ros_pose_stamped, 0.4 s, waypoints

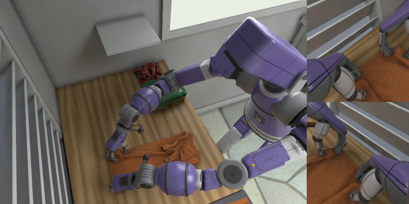R 598 -263 820, -1 15 -99, 99 11 1, 34, tips 15 22 124, 21 71 125, 4 71 125, -12 71 122. L 646 -135 819, -7 -14 -99, -86 50 -1, 34, tips 15 -22 124, 21 -71 125, 4 -71 125, -12 -72 122. Base. Camera 723 229 1823, -34 -53 -78, -84 54 0
right_pose: {position: {x: 0.5977, y: -0.2629, z: 0.8203}, orientation: {x: -0.666, y: -0.742, z: -0.053, w: 0.054}}
right_gripper: {position: 0.0338}
right_thumb: {thumb_x: 0.0152, thumb_y: 0.0221, thumb_z: 0.1243}
right_index: {index_x: 0.0208, index_y: 0.0708, index_z: 0.1255}
right_middle: {middle_x: 0.0040, middle_y: 0.0710, middle_z: 0.1250}
right_ring: {ring_x: -0.0125, ring_y: 0.0715, ring_z: 0.1217}
left_pose: {position: {x: 0.6455, y: -0.1354, z: 0.8190}, orientation: {x: 0.497, y: -0.864, z: 0.041, w: 0.066}}
left_gripper: {position: 0.0341}
left_thumb: {thumb_x: 0.0152, thumb_y: -0.0219, thumb_z: 0.1242}
left_index: {index_x: 0.0209, index_y: -0.0710, index_z: 0.1252}
left_middle: {middle_x: 0.0042, middle_y: -0.0709, middle_z: 0.1251}
left_ring: {ring_x: -0.0124, ring_y: -0.0716, ring_z: 0.1219}
base: {forward: 0.0000, left: 0.0000, turn_left: 0.000}

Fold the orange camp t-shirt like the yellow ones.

right_pose: {position: {x: 0.5919, y: -0.2631, z: 0.8165}, orientation: {x: -0.667, y: -0.741, z: -0.051, w: 0.057}}
right_gripper: {position: 0.0199}
right_thumb: {thumb_x: 0.0153, thumb_y: 0.0286, thumb_z: 0.1243}
right_index: {index_x: 0.0208, index_y: 0.0622, index_z: 0.1255}
right_middle: {middle_x: 0.0041, middle_y: 0.0632, middle_z: 0.1252}
right_ring: {ring_x: -0.0125, ring_y: 0.0630, ring_z: 0.1218}
left_pose: {position: {x: 0.6404, y: -0.1325, z: 0.8168}, orientation: {x: 0.497, y: -0.864, z: 0.039, w: 0.067}}
left_gripper: {position: 0.0208}
left_thumb: {thumb_x: 0.0152, thumb_y: -0.0288, thumb_z: 0.1243}
left_index: {index_x: 0.0209, index_y: -0.0642, index_z: 0.1252}
left_middle: {middle_x: 0.0042, middle_y: -0.0635, middle_z: 0.1249}
left_ring: {ring_x: -0.0124, ring_y: -0.0616, ring_z: 0.1219}
base: {forward: 0.0000, left: 0.0001, turn_left: 0.000}
